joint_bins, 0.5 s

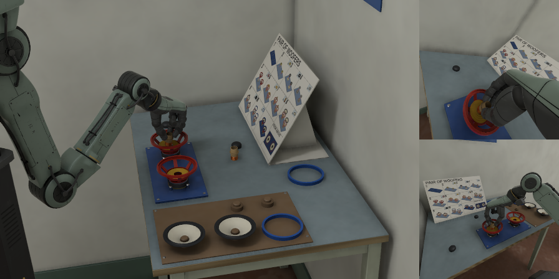R joints 22 4 125 5 -88 3, 558 -144 87, 11 6 -99, 93 -36 8, 13, tips 20 39 148, 31 71 150, 8 71 150, -13 52 68. Torso joints 590. Base. Camera -947 -1022 999, 79 39 -48, 42 -91 -5

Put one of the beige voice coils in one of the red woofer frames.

123 126 127 119 133 125 0 128 128 128 128 128 128 128 128 128 128 128 128 128 128 128 128
